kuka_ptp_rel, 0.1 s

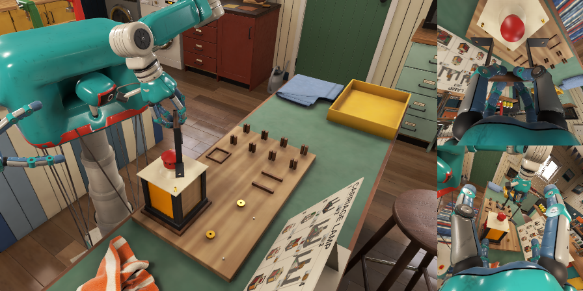R joints 35 44 5 103 128 -80 62, 416 -216 1274, -4 100 -7, 97 2 -26, 126, tips 0 -73 123, 72 0 123, 0 72 123, -72 0 123. L joints 116 31 -86 86 -77 99 -94, 458 70 1212, 21 30 -93, -96 -14 -26, 21, tips 0 16 122, 16 0 122, 0 -18 122, -19 0 122. Torso joints 531. Camera 1014 -299 1628, -59 54 -60, 67 74 2

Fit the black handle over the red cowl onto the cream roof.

R: PTP_REL {A1 -0.08, A2 0.04, A3 0.09, A4 0.10, A5 0.06, A6 0.00, A7 0.02}
L: PTP_REL {A1 -0.62, A2 -0.19, A3 -0.47, A4 1.27, A5 -0.49, A6 -0.92, A7 1.26}
L: GRIP(5.5)
